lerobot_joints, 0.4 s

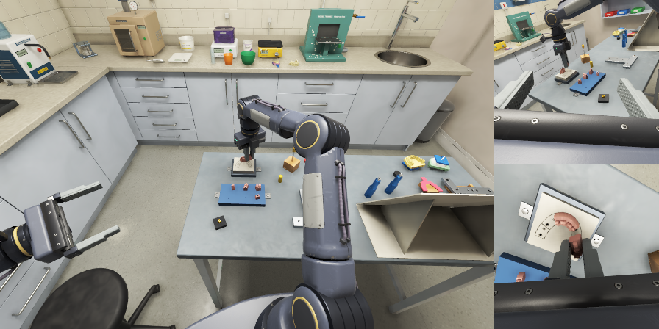R joints 9 50 13 55 -31 77 1, 621 -273 72, 0 0 -100, 10 -99 0, 15. L joints 22 12 -5 115 67 84 30, 411 169 247, 27 -96 -7, -93 -24 -29, 110. Torso joints 507. Base. Camera 49 -30 644, 66 -27 -70, -38 -93 0
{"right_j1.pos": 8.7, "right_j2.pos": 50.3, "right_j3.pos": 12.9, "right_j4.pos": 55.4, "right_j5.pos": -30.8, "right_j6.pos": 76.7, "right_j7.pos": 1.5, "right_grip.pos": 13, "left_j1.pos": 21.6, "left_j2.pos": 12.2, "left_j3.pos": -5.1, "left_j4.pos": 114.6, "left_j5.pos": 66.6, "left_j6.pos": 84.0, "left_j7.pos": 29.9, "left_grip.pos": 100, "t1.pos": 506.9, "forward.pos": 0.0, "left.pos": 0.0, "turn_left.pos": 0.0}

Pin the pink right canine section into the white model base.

{"right_j1.pos": 9.2, "right_j2.pos": 51.1, "right_j3.pos": 13.0, "right_j4.pos": 55.5, "right_j5.pos": -30.7, "right_j6.pos": 75.7, "right_j7.pos": 0.9, "right_grip.pos": 0, "left_j1.pos": 21.6, "left_j2.pos": 12.2, "left_j3.pos": -5.1, "left_j4.pos": 114.6, "left_j5.pos": 66.6, "left_j6.pos": 84.0, "left_j7.pos": 29.9, "left_grip.pos": 100, "t1.pos": 506.9, "forward.pos": -0.1, "left.pos": 0.0, "turn_left.pos": 0.0}
